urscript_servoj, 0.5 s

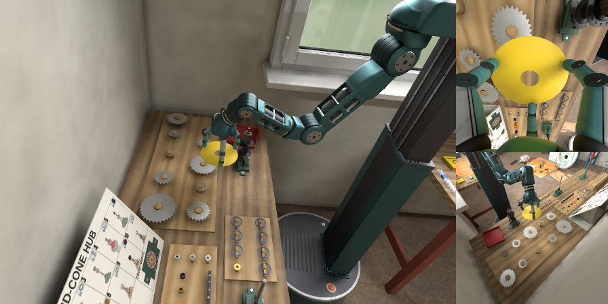R joints -16 27 92 -22 -85 -149, 564 100 182, 1 0 -100, -94 34 0, 118, tips 0 -70 153, 57 33 153, -57 33 153. Torso joints 728. Base. Camera 494 935 914, 4 -75 -66, -98 -14 11
servoj([-0.2877, 0.4785, 1.6019, -0.3890, -1.4852, -2.5933])
rq_move(52)
set_thumb([0.000, -0.070, 0.153])
set_index([0.057, 0.033, 0.153])
set_middle([-0.057, 0.033, 0.153])
set_torso([0.728])
set_base([0.000, 0.000, 0.0000])

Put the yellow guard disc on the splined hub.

servoj([-0.1353, 0.4261, 1.9838, -0.3983, -1.8001, -2.7263])
rq_move(77)
set_thumb([0.000, -0.056, 0.154])
set_index([0.037, 0.021, 0.154])
set_middle([-0.037, 0.022, 0.153])
set_base([0.000, 0.000, -0.0002])
